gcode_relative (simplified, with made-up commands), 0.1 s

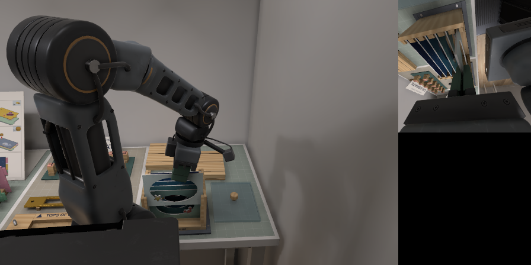R 267 -121 182, 1 25 -97, -100 5 0, 2. Camera -345 -112 632, 88 -8 -48, -9 -100 0

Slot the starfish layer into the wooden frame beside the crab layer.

G91 G1 X0.5 Y-0.7 Z-17.2 A0.0 B0.0 C0.0 S0.0
